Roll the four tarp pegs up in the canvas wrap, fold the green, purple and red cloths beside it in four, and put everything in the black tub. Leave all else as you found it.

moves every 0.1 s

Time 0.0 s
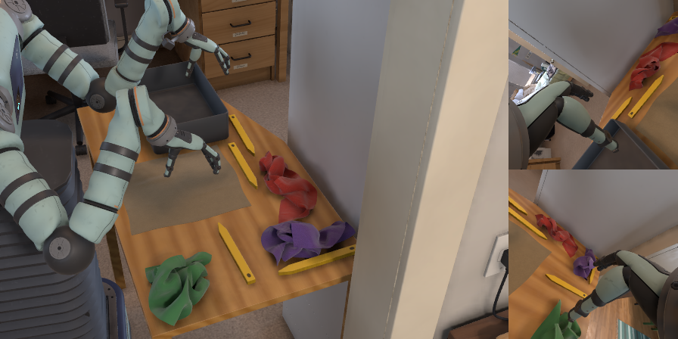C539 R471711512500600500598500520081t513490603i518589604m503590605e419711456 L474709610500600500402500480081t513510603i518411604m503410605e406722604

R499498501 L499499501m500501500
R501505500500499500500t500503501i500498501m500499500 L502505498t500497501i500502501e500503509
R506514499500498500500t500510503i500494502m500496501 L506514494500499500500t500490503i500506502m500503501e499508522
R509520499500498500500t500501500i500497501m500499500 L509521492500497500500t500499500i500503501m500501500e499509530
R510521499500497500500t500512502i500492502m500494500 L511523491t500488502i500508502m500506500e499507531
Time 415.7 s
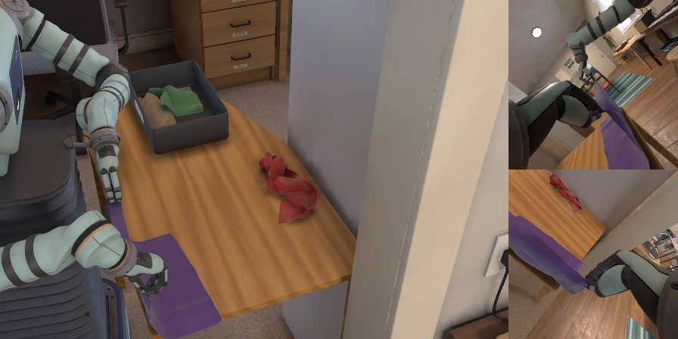C539 R455727447486599504592511536000t512538602i517544605m504542603e369702432 L430727509518587454468549581000t513461602i517455604m504456604e410721619

R521479508501500497500 L521479508
R520479508 L521480508499500499500
R520480508501500498500 L521480509498500499500
R520480509501500498500 L521481509498500499500
R520480509500500497500 L521481509498500499500
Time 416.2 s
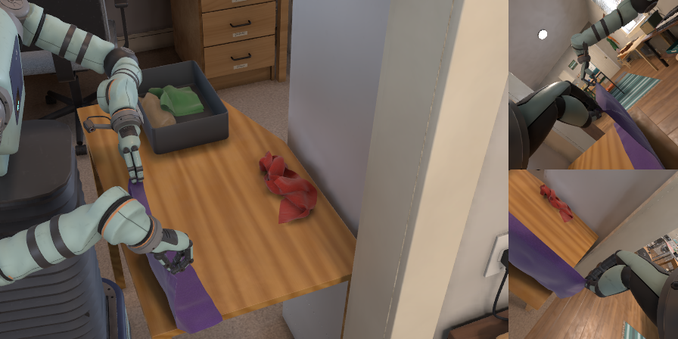C539 R467717451490599506593508537000t512538602i517544605m504542603e381695431 L442716514519586452469552580000t513461602i517455604m504456604e416711623

R519480508500500497500 L521481509
R519480508501500498500 L521480510498500499500
R519480508501500498500 L521480510
R518481509501500498500 L521481510498500499500
R518481509501500498500e520492505 L521482510498500499500
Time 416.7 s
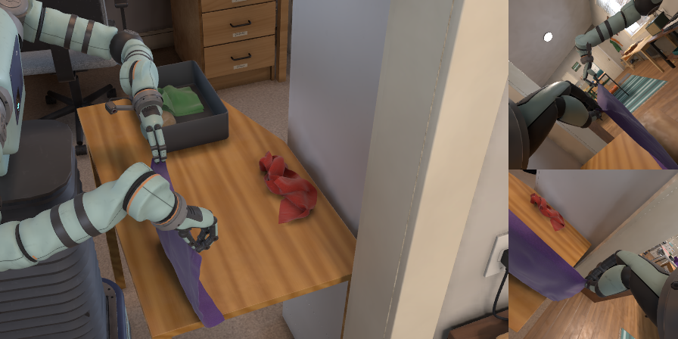C539 R479707455493599507593504537000t512538602i517544605m504542603e391687432 L454707518520584449470555578000t513461602i517455604m504456604e420701628

R518482509501500497500 L521483510498500499500
R518483509 L520484510498500499500
R517484508500500498500 L520484510498499499500
R516486508500500497500 L520486510498499499500
R516487508 L519488509
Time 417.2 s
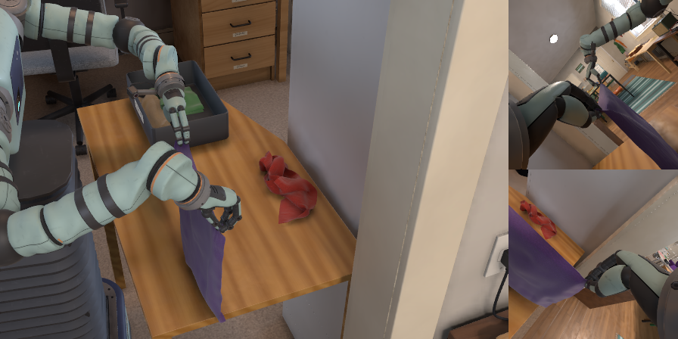C539 R488700459496600508593501537000t512538602i517544605m504542603e402682435 L465700523521582447470557576000t513461602i517455604m504456604e423693630

R516488508 L518489509
R516489508 L518489509
R516490508 L518490509
R516491508 L518491508
R515491507 L517491508
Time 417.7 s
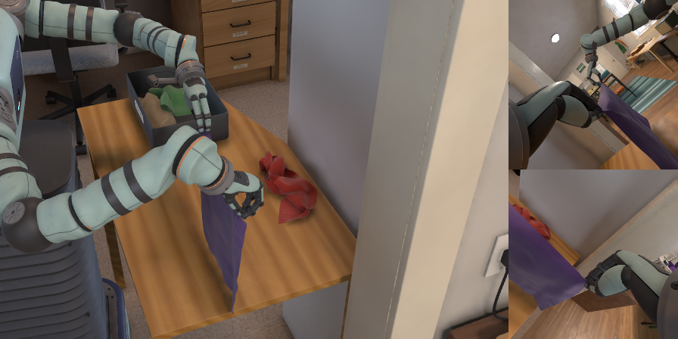C539 R499695463496600508593500537000t512538602i517544605m504542603e412680440 L478694527521582446470558576000t513461602i517455604m504456604e424689629

R515491507 L516492508
R514492507 L516493508
R514493507 L516493508
R513494507 L515494508
R507496505 L508497505
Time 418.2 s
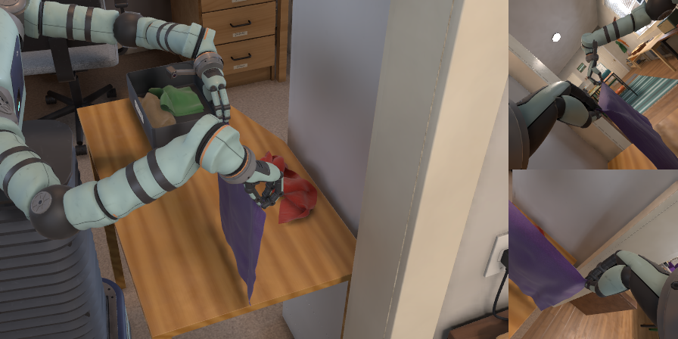C539 R507692467496600508593500537000t512538602i517544605m504542603e422679447 L487692531521582446470558576000t513461602i517455604m504456604e424687626

L501498502
L498498501
hold
R499498501
hold
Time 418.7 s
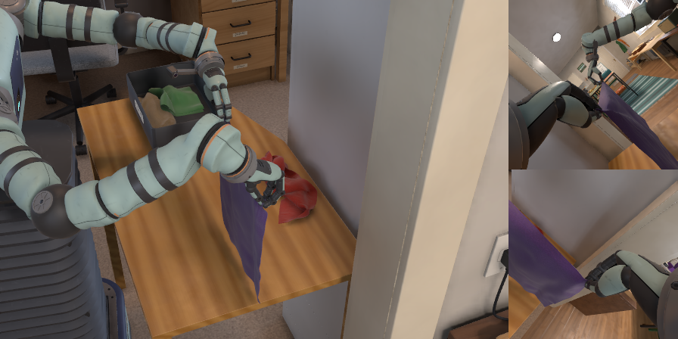C539 R508692467497600508593500537000t512538602i517544605m504542603e422679448 L487692531521582446470558576000t513461602i517455604m504456604e424687625

hold
hold
hold
hold
hold
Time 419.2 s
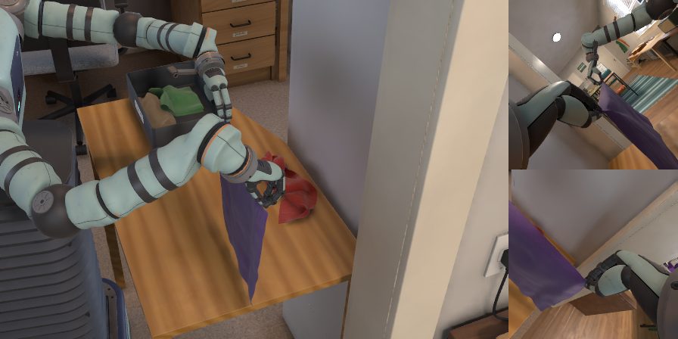C539 R508692467497600508593500537000t512538602i517544605m504542603e422679448 L487692531521582446470558576000t513461602i517455604m504456604e424687625

hold
hold
hold
hold
hold
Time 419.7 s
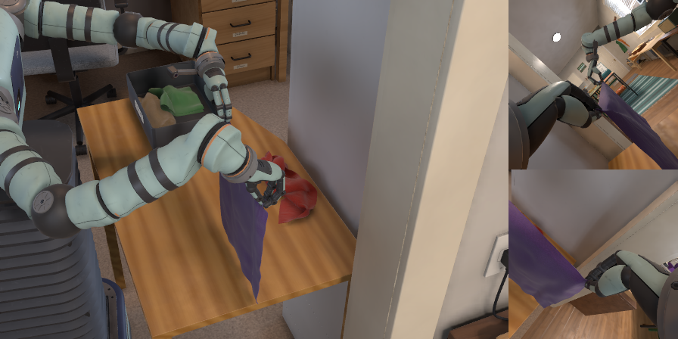C539 R508692467497600508593500537000t512538602i517544605m504542603e422680448 L487692531521582446470558576000t513461602i517455604m504456604e424687625

hold
hold
hold
hold
hold
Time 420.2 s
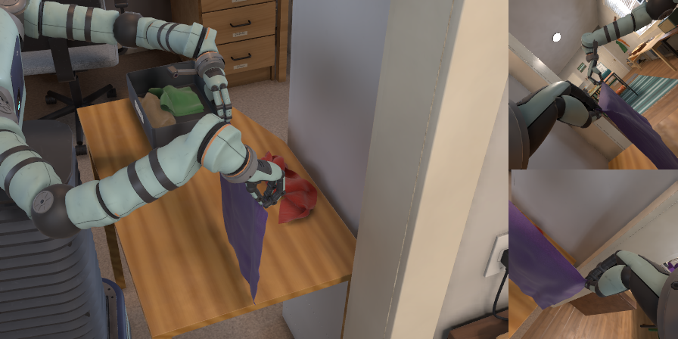C539 R508692467497600508593500537000t512538602i517544605m504542603e422679448 L487692531521582446470558576000t513461602i517455604m504456604e424687625

hold
hold
hold
hold
hold
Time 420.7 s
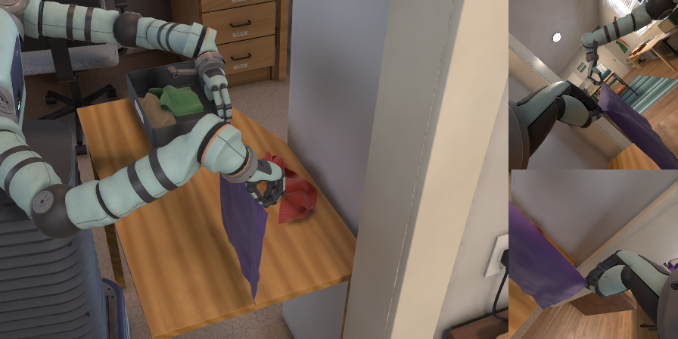C539 R508692467497600508593500537000t512538602i517544605m504542603e422679448 L487692531521582446470558576000t513461602i517455604m504456604e424687625

hold
hold
hold
hold
hold
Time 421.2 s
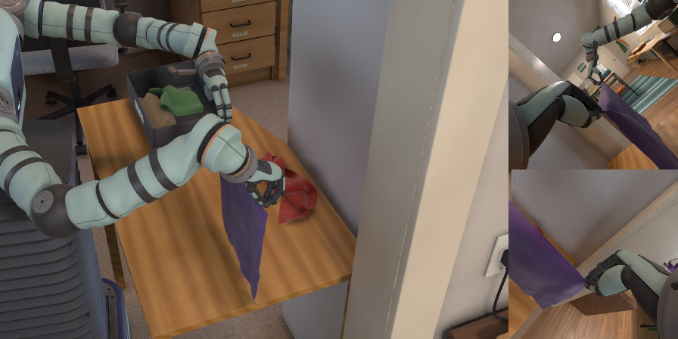C539 R508692467497600508593500537000t512538602i517544605m504542603e422680448 L487692531521582446470558576000t513461602i517455604m504456604e424687625

hold
hold
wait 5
R494501499 L494501500
R490503498 L490504498
R488505497 L488504497
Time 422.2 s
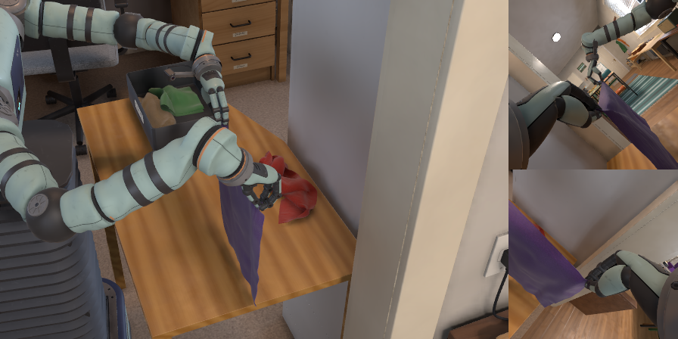C539 R505693466497600508593500537000t512538602i517544605m504542603e420680446 L485693530521582446470558576000t513461602i517455604m504455604e424688626

R488506496 L487505497500501500500
R487506496 L487506497e499502503
R486506496 L487507496500500500500
R486507496500500501500 L486508496501500500500
R485509496 L484508495
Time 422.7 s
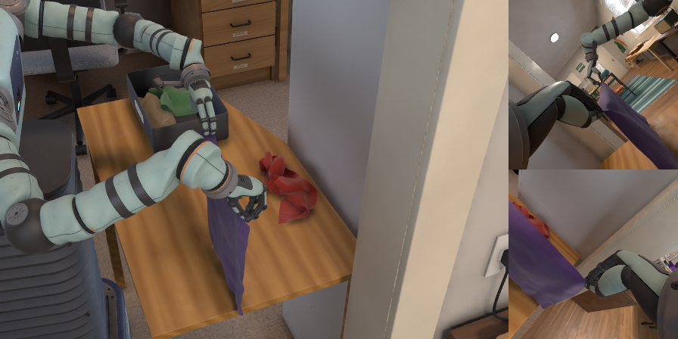C539 R499698463496600508593501537000t512538602i517544605m504542603e413681441 L478698528521582447470557577000t513461602i517455604m504455604e424689629

R483509495500500501500 L483509495501500501500
R481510494500500502500e485505492 L482510495
R481511494e486507493 L481510494501500500500
R481511494499500502500 L481511494502500500500
R480511493 L480512494502500501500
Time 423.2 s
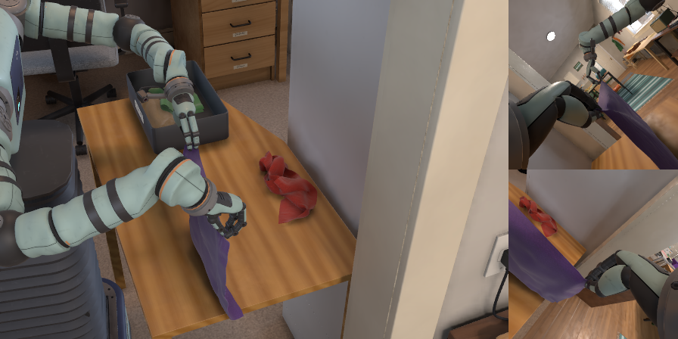C539 R489705459494600507593503537000t512538602i517544605m504542603e403683436 L469705524521584449470555578000t513461602i517455604m504455604e423692630

R480512493 L480512494
R480511494500500502500 L481511494501500501500
R481511494499500502500 L481511494
R482511494 L481511494501500500500
R482511494500500501500 L482511494502501500500
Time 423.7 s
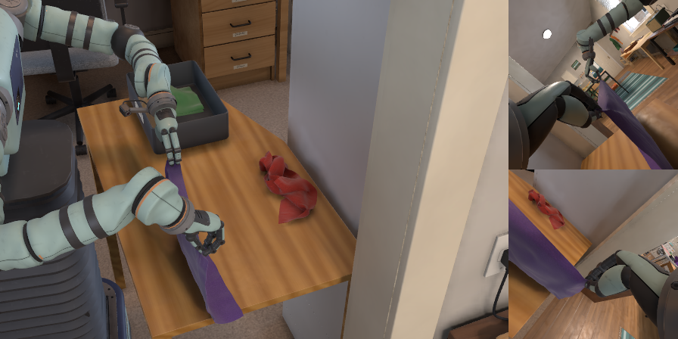C539 R479712455492600506593505537000t512538602i517544605m504542603e393686432 L459712520519585451469553579000t513461602i517455604m504455604e421698629

R482511494500500502500 L482511494
R482511495499500502500 L482511494501500501500
R482511495 L482511495
R482510494499500501500 L482510495501500500500
R482510494 L482510494501500500500
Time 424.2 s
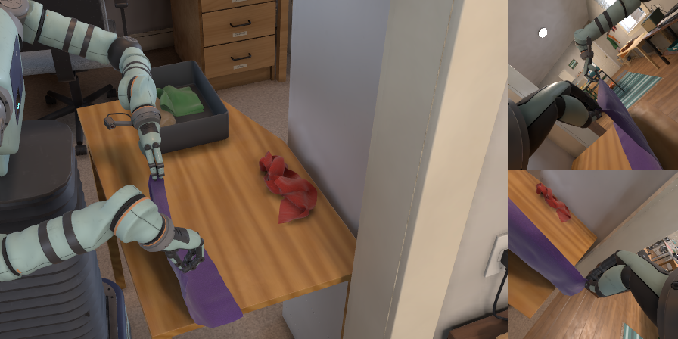C539 R470719452490599505593507536000t512538602i517544605m504542603e384691431 L450719517519586453469551580000t513461602i517455604m504455604e419705627

R483510495500500501500 L482511494501500500500
R483511495500500502500 L483511495501500500500
R484511495499500502500 L484510495501500501500
R485509495 L484510495501500501500
R485509495500500501500 L485510496501500500500
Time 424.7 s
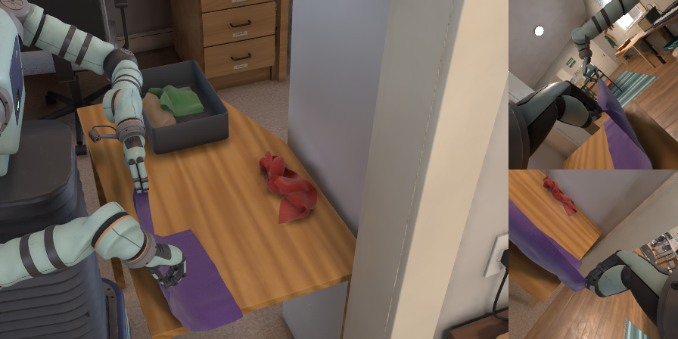C539 R462726448488599505593510536000t512538602i517544605m504542603e376695430 L442726513518587454468549581000t513461602i517455604m504455604e415713624

R485509496 L485509496501500500500
R485509496499500501500 L486509495
R486509495 L486510496
R487509496500500501500e491510503 L486509496501500500500
R487508496500500502500 L487508496
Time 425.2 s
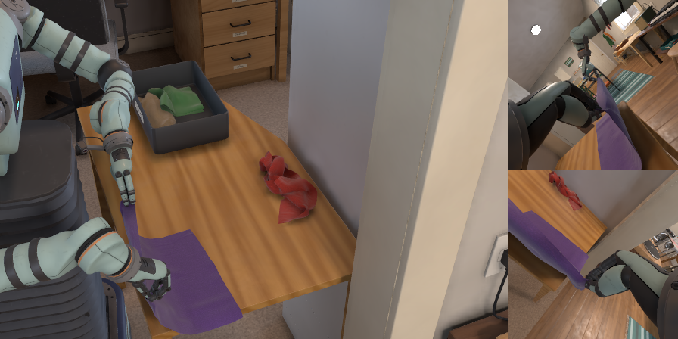C539 R454732446486599504593511536000t512538602i517544605m504542603e369700431 L435732511518588456468548582000t513461602i517455604m504455604e411719621

R487508496 L487508496
R487509497499500501500 L487509497
R488508497 L488508497
R489507496 L489508497
R489507496500500501500 L490507497501500500500
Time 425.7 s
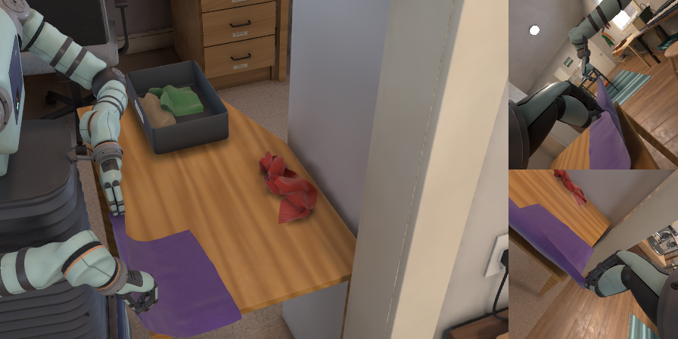C539 R448737443485599503592513536000t512538602i517544605m504542603e363703432 L429737508518588456468548582000t513461602i517455604m504455604e407724619

R493504499 L493504498
hold
R499498501
hold
hold
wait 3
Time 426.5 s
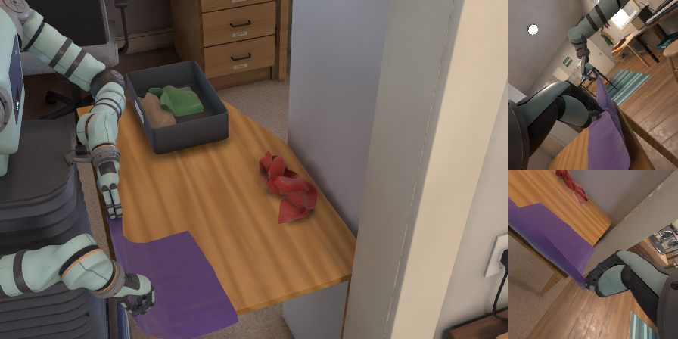C539 R447738443484599504592514536000t512538602i517544605m504542603e362703433 L428738508518588456468547582000t513461602i517455604m504455604e406725618

R510494505498499502500 L505497504499500500500
R521491510497499505500 L510496507498499500500
R525491512498499506500 L513496508
R523492512498499505500e533486498 L514496508499499499500
R521493511498499505500e531488500 L513497507499499499500
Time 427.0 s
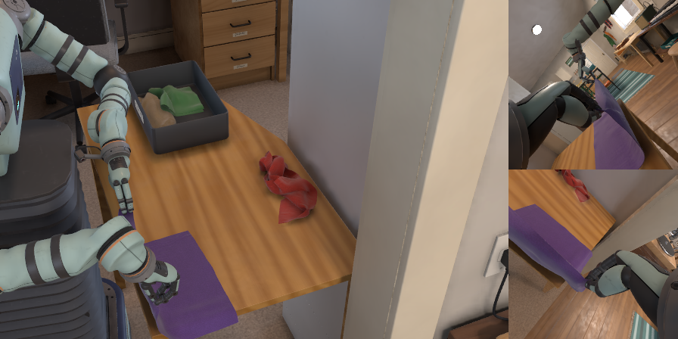C539 R458735448474597499590524537000t512538602i517544605m504542603e376696430 L434737511519587455467549581000t513461602i517455604m504455604e408723621

R520495509498499505500 L512498507498499499500
R519498509498500504500 L512499507
R518499509498500504500 L512500507499499499500
R518501509498499504500 L513502507
R518503508497499504500 L514504508499500499500
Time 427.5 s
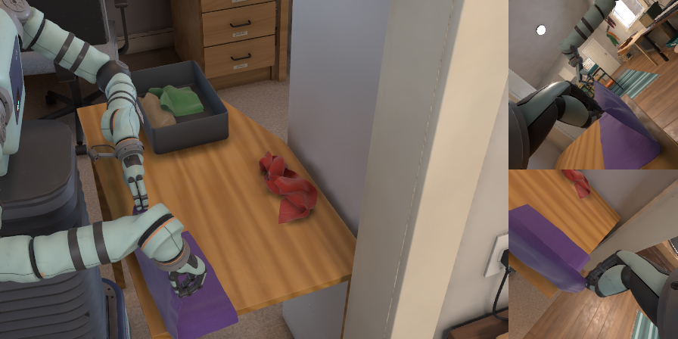C539 R469736452465594495586534537000t512539602i517544605m504542603e391691432 L442738514520586453467551579000t513461602i517455604m504455604e409721624

R517504508498500504500 L513505507498500499500
R516505508498500504500 L512506507
R515506508498499504500 L511506507499499500500
R514506508498499504500 L511506507
R513507508498500504500m500497499 L511507506499499499500
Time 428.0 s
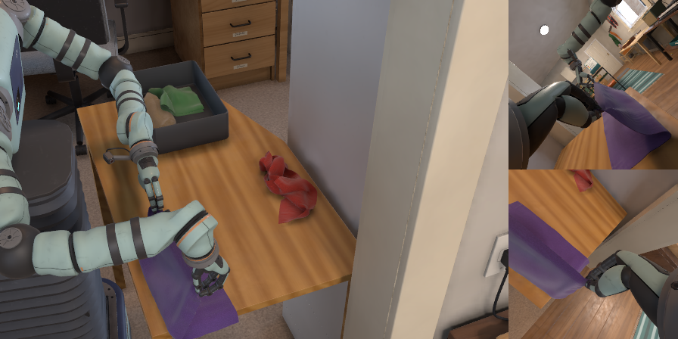C539 R478740456457590491583543536000t512539602i517544605m504542603e405693438 L449742518521585452466553578000t513461602i517455604m504455604e410720627

R513508507498500503500 L511507506
R513509507498499503500 L510508506499499499500
R513510507498499503500 L510509506
R512511507498499503500 L510510506499499500500
R511512506498499503500 L509511506
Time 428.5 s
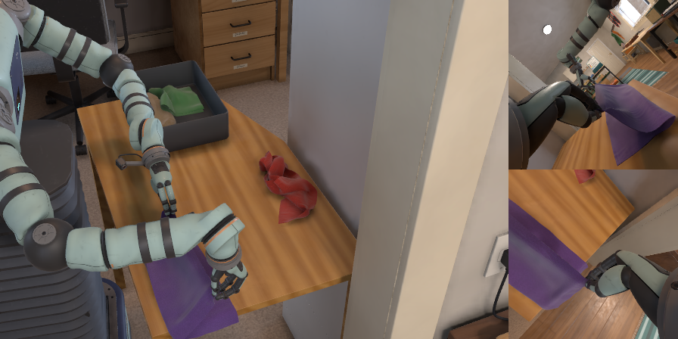C539 R485746459451586488579550536000t512539602i517544605m504542603e416698446 L456748520523584450465555576000t513461602i517455604m504455604e411719628

R509512505498500503500 L508511506499500499500
R508512505498500503500 L507511505499500499500
R508513505498499502500 L506510504499499499500
R507513504499499502500 L505511504
R506513504499500502500 L504511504499500500500
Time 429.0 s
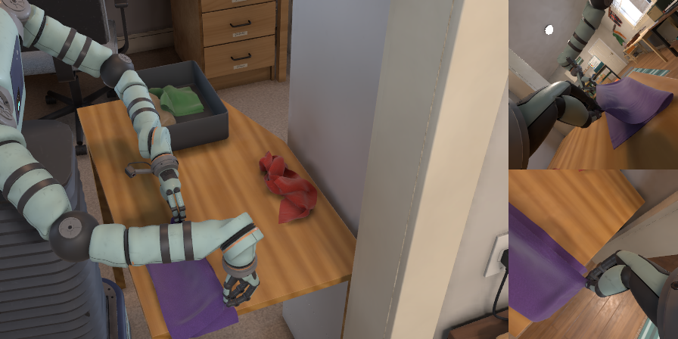C539 R490754461447583486576555536000t512539602i517544605m504542603e423701455 L459754522524583449466556575000t513461602i517455604m504455604e411718628

R506513504 L505511504
R505513504499500501500 L504512504
R504514504499500502500 L503512503
R503514503498500502500 L502512503499500499500
R503513502498500501500 L501511503
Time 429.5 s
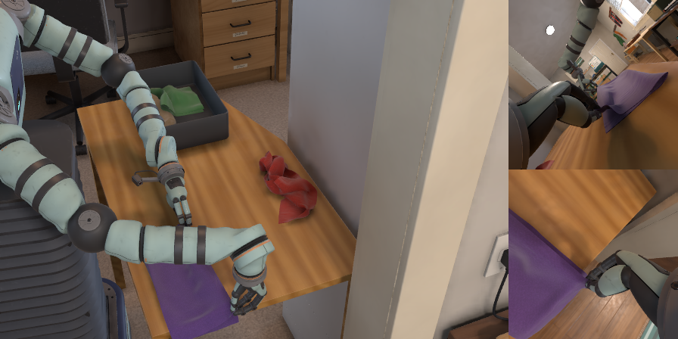C539 R494763463443581484574559534000t512539602i517544605m504542603e429704463 L463763524524582448466558574000t513461602i517455604m504455604e412717626

R501507502 L500506502
hold
hold
hold
hold
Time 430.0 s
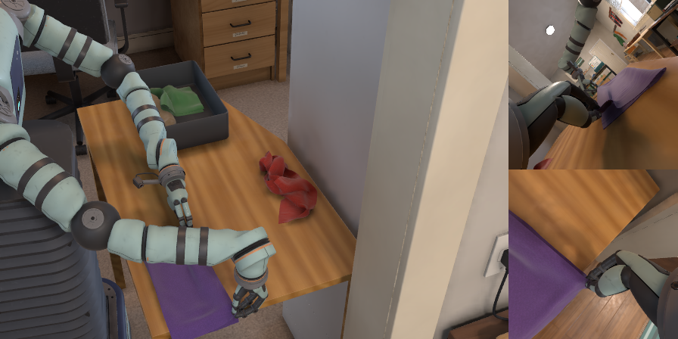C539 R494765463443581483574559534000t512539602i517544605m504542603e430704465 L463764524524582448466558574000t513461602i517455604m504455604e412717625

R499499501 L501499503499500499500
R500500501 L504499504497500499500
R500500502 L504499504496500499500
R500499502 L503498504496500498500
L502498503497500498500
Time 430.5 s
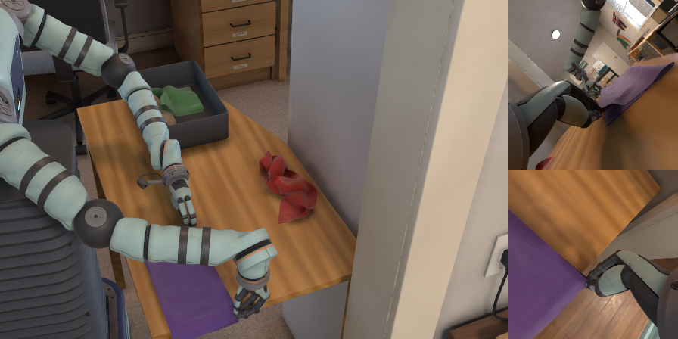C539 R495765463443581484574559534000t512539602i517544605m504542603e431704466 L465764525526578443468562571000t513461602i517455604m504455604e413716625

R499498501 L501499503497500498500
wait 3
L498498501
hold
hold
R497497501
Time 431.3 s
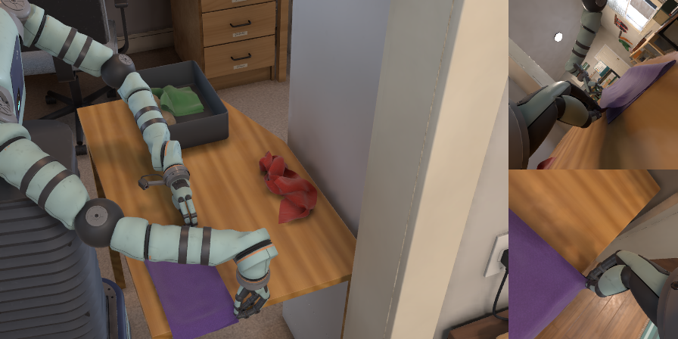C539 R495766463443581483574559534000t512539602i517544605m504542603e432704467 L466764526527577442468564570000t513461602i517455604m504455604e412717625

hold
hold
hold
R499498501t503511495i500488495m500498499 Lt502490495i499509496
Rt502504499i500495498m500501501 Lt501497499i500504498m499500500
Rt501495502i500502500m500505502 Lt500506502i500499500m499497501
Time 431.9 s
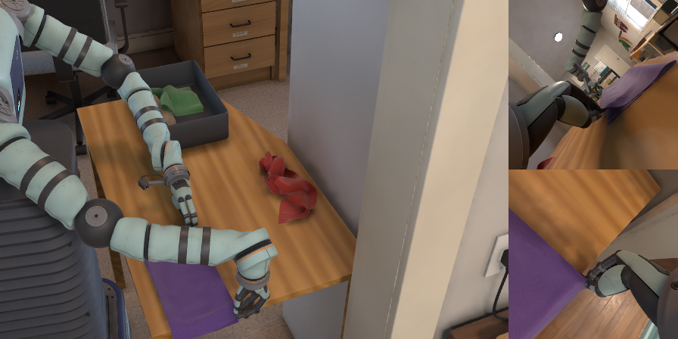C539 R495766463443581483574559534000t513539602i519544605m503542603e431704466 L466764526527577442468564570000t512461602i517455604m504455604e412717625

Rt500492502i499504500m500506502 Lt500509503i501497501m500496502
Rt500491502i499504500m500506501 Lt500509503i500498501
Rt500494501m500503500 Lt501505501i500498501
Rt500495500i500504500m500504500 Lt500504500i500496500m500497500
R498497502m500502500 L498497501i500497500
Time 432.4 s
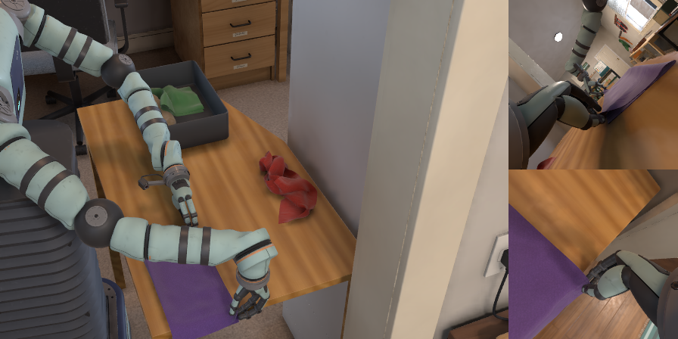C539 R495766463443581483574559534008t512529605i517550605m503550605e431704466 L466764526527577442468564570007t513471605i517451605m504451606e412717625

R499496502t500496500i500504500m500504500 Lt500503500i500496500m500496500
Ri500503500 L499497501t500503500i500496500m500496500
R498496501t500495500i500505500m500505500 L499496501t500504500i500496500m500495500
R498496501m500504500 L498496501t500505500i500496500m500495500
R498496501t500496500i500504500m500504500 L498496501i500497500
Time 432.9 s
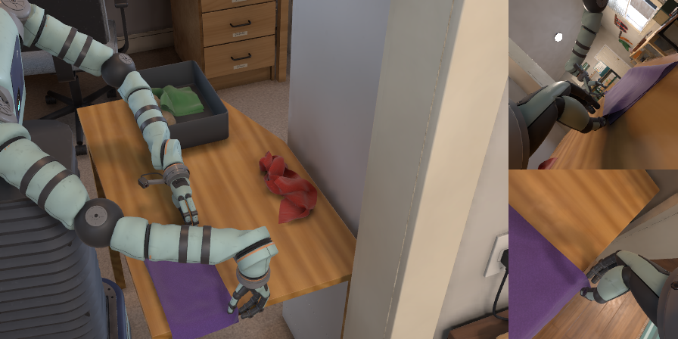C539 R495765464443581483574559534020t512523604i518556605m503556605e431704466 L465763526527577442468564570019t512476605i518445605m504445605e412717626

R499495501t500496500i500504500m500504500 L498496502t500505500i500496500m500496500
R500493501500499498500t500495500i500504500m500504500 L498494503i500496500m500497500
R500490501500496496500m500503500 L497493505501500501500m500497500
R500486501500495494500t501497500i500503500m500503500 L496492508502500501500t500502500i500498500
R502482501500494493500 L494490512502500501500
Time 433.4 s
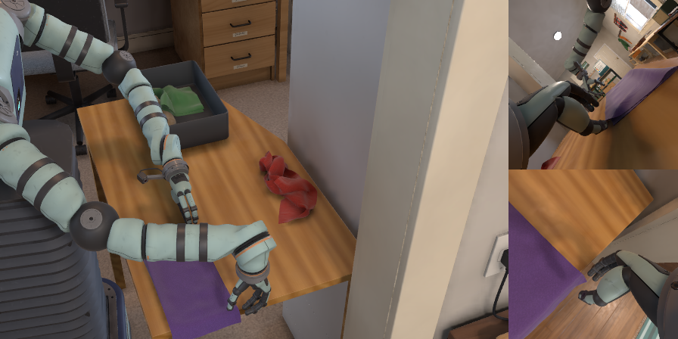C539 R496761464448584481575555537030t512518604i518561605m503561605e429704463 L465761528526578443468563571028t512481605i518440605m504440605e412716629

R502480501500494493500t500497500i500503500m500503500 L493489514502500501500t500502500i500498500m500499500
R501481501500494493500 L494488515i500499500m500499500
R500484500501493492500t500497500i500502500m500502500 L496486515502500501500t501502500i500498500m500498500
R498487499503492491500 L497485514504501502500
R496488498504491490500t500498500i500502500m500502500 L497483513505501502500t500502500i500498500m500498500
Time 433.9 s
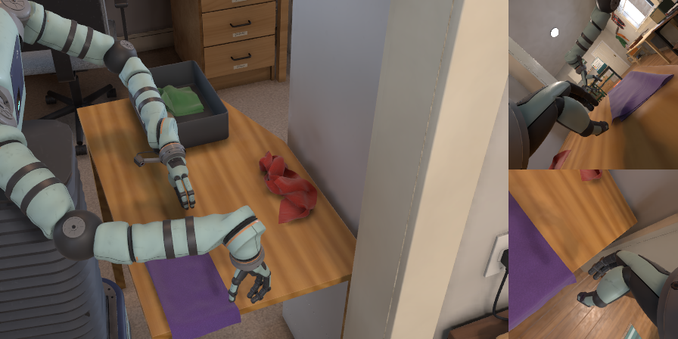C539 R498753463464590477577543548037t513514604i518564605m503564605e424702456 L463754536524581447467558574033t513483605i518438605m504438605e413713639

R496488498504490490500 L497481514504501502500
R496490499503492492500i500501500m500501500 L497484511503501501500
L498492506t500501500
hold
L499498500
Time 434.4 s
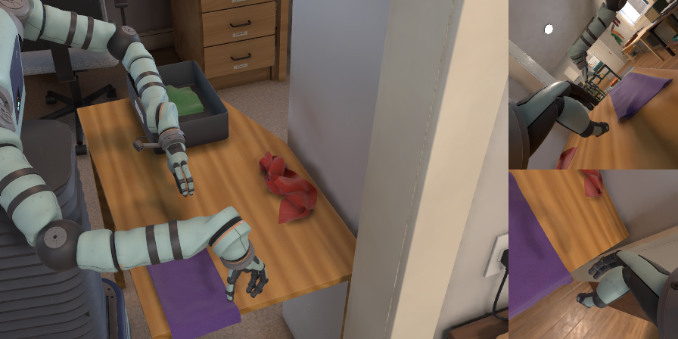C539 R497750463477595477575532558039t512513604i518565605m503566605e418703451 L462749540523584451466554577036t513485605i518436605m504437605e415706644

hold
hold
R496494499501495496500t500499500i500501500m500501500 L498489507502501501500t500501500i500499500m500499500
R494491498503491491500t500498500i500502500m500502500 L498480513504501502500t500502500i500498500m500498500
R494490497504490490500 L498475515504501502500
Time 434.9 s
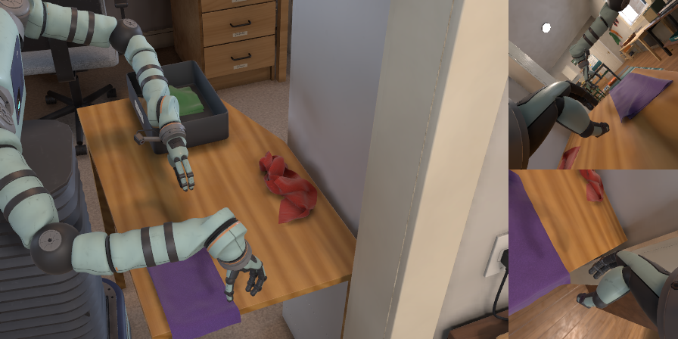C539 R497749462485596478573526563041t512513604i518566605m503566605e415703448 L462745543521586453466552579037t513485605i518436605m504436606e416700646

R493490497504490490500t500498500i500502500m500502500 L498475515504501502500t500502500i500498500m500498500
R493491497504490490500 L499475515505501502500
R493492497504490490500t500498500i500502500 L499475515505501502500t500502500i500498500m500498500
R493492497504490490500i500501500m500501500 L499475515505502502500
R493493497504489490500t500498500i500502500m500502500 L499475515505502502500t500502500i500498500m500498500
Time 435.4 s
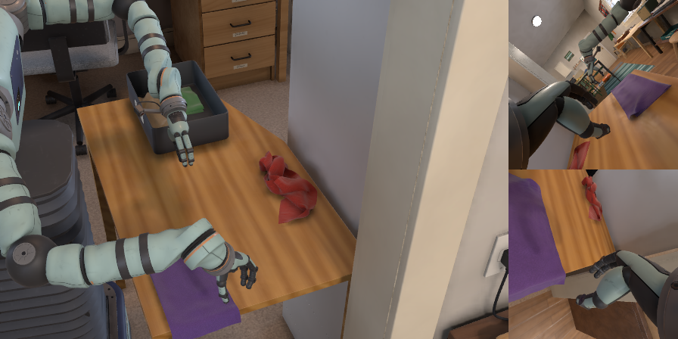C539 R494745460507599485562508578046t512510604i518569605m503568605e406706443 L462732551517590460466543584042t512488605i518433605m504433606e420676650

R493494497504489490500i500501500 L499476514504501502500
R492495497504490490500t500498500i500502500m500502500 L499477514504501502500
R492495498504490490500 L498478514505501502500
R493496498504490490500t500498500i500502500m500502500 L498479514506501502500t500501500i500499500m500499500
R493497499506492490500m500501500 L499480514506501502500
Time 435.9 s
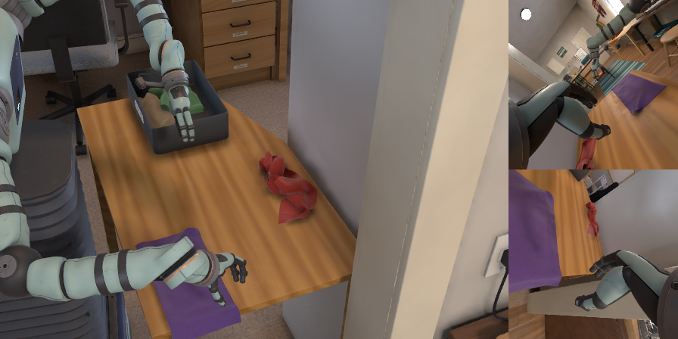C539 R491743459528596496545491589050t512508604i518571605m503571605e399711442 L462721559513594467466535587045t512489605i518432605m504432606e417643641

R493497499508494490500t501498500m500502500 L500480515506501502500t500501500
R494498499509494491500i500501500m500501500 L500480515506502502500
R494498499509494491500t500498500i500502500m500502500 L500480514505502502500t500501500i500499500m500499500
R493498498509495491500 L500481514505501502500e488479486
R493498498509495491500t500498500i500502500m500502500 L500480515506501502500t500501500e488482491
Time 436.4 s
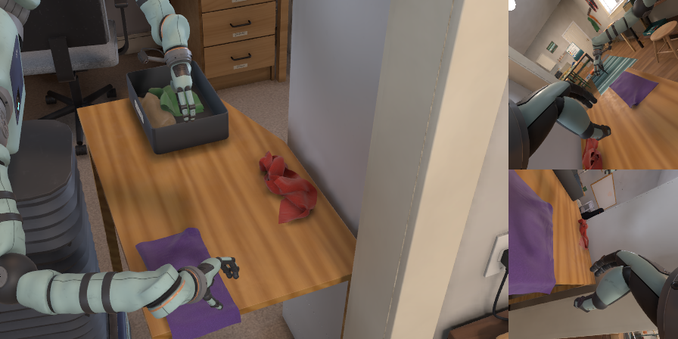C539 R489743458544589516532469590055t513506604i518573605m503573605e394718444 L463711567508597477467525591047t512490605i518431605m504431606e409625631

R493498499509494491500 L500480515506501502500e489484491
R493498499508494490500t500498500i500502500 L500481514506501502500t500501500e490487493
R493499498508495490500m500501500 L501482514505501502500e492490495
R494499498509495491500t500498500m500502500 L501482514505502501500i500499500m500499500e492491496
R494498499509494491500i500501500 L501482514506502501500e493492497
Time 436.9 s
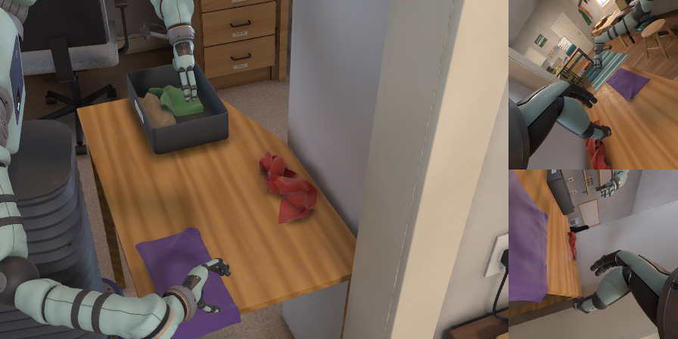C539 R486742457556575535515450585059t513504604i518575605m503575605e393723448 L464701575505599487469514594048t512491605i518430605m504430605e403618628

R493499499509494491500t500498500i500502500m500502500 L501484514505501502500e495494498
R493499498509494491500 L500489509e498497498
R493499498509494491500t500498500m500502500e512505510 Le500500498
R494499499508495491500e514506512 L499498501501500500500
R494500499507495491500e514503511
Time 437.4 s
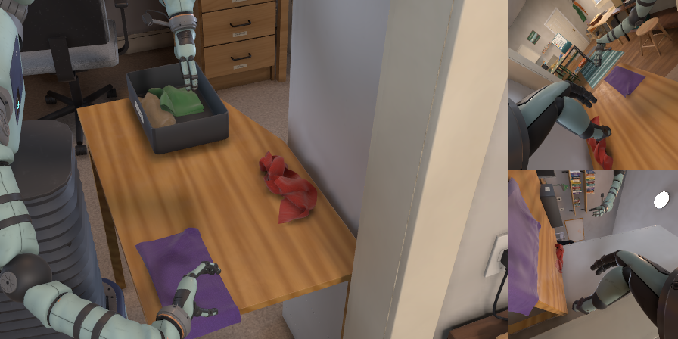C539 R483742457562559551498436577063t513501604i518577605m503577605e398726453 L464697579503600491470509595049t512491605i518430605m504430605e401616628

R496500500505497494500
R498499501
hold
hold
R498500501 L499502500e504506505
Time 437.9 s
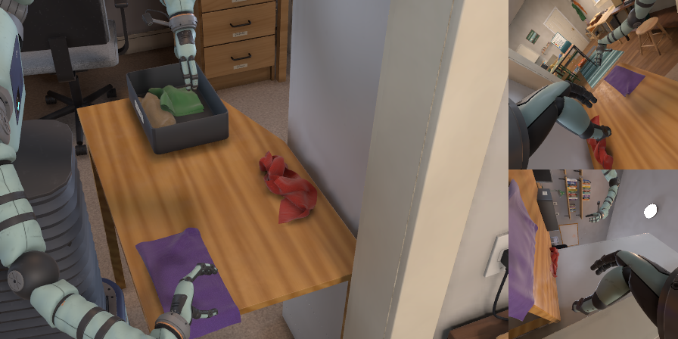C539 R483742457564551557490432572064t513501604i518577605m503578605e400726454 L464696579503600492470508595049t512491605i518430605m504430605e401615627

R499508501500499501500e504509501 L500510500e506514510
R500517501e505520502 L500518501499500501500e508523512
R500524501499500501500e503527501 L500524502e508527513
R500525501e502527501 L500526501e508527512
R499521501e501525500 L499522501e507524510
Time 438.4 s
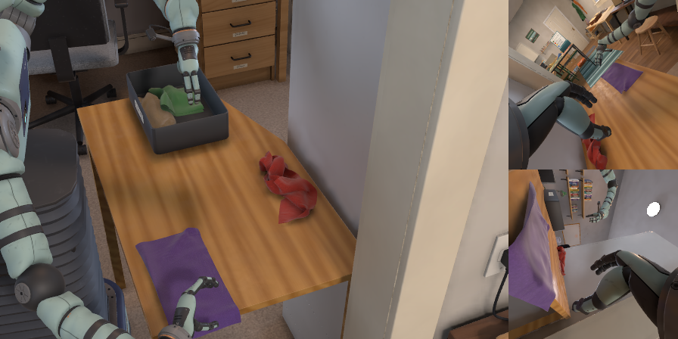C539 R483752457563553557491432573064t513501604i518577605m503578605e401737455 L465706579502600491470509595049t512491605i518430605m504430605e405627634

R498518501e501525500 L497518501e505522508
R497513500e500524499 L496513500e503519507
R498505500501500499500e499520498 L497506500500500499500e500514505
R499498501 L497499500e499506503
R499496501500500499500
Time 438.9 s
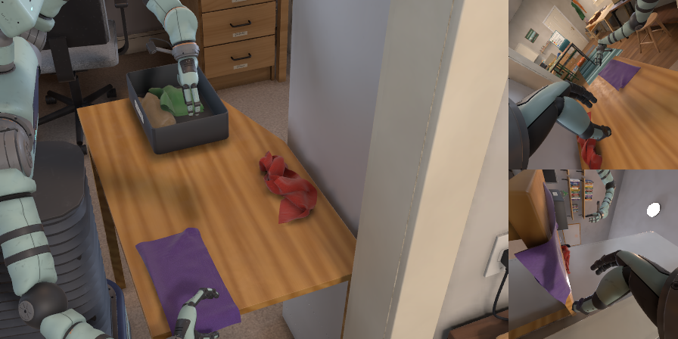C539 R483760457563552557491432572064t513501604i518577605m503578605e400748454 L465714579503600491470509595049t512491605i518430605m504430605e405635638

R498497501 L498497501
hold
hold
hold
R499499502 L499499502 B500499500
